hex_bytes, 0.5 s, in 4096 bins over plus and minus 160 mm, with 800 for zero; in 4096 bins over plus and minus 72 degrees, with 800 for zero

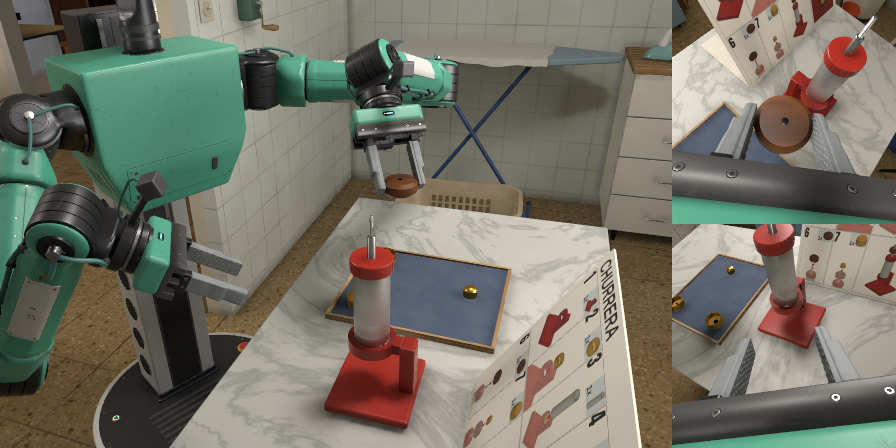R -146 400 611, 83 53 20, 23 0 -97, 59. L 86 352 797, 16 69 -71, -98 0 -22, 52. Base. Camera 633, -2 47 88, 100 3 0

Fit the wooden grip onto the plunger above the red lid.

7FA8057FB800800800762BAA9677A37DE80280F9D0800800800
